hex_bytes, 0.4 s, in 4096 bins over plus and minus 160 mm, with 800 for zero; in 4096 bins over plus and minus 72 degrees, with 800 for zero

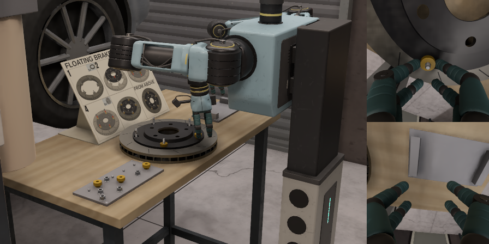R 144 578 1940, 9 99 -4, 40 0 92, 59, tips 19 -37 131, 19 38 131, -19 37 131, -19 -37 131. L 67 637 1636, 10 99 1, -7 0 100, 20, tips 19 18 132, 19 -18 131, -19 -15 130, -19 14 130. Base. Camera 1546, 0 35 94, 100 0 0

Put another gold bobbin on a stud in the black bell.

8008008008008008007A08008008008008008008008008008008008007FD7F982D800800800F448008008008007EB800800800800800800800800800800
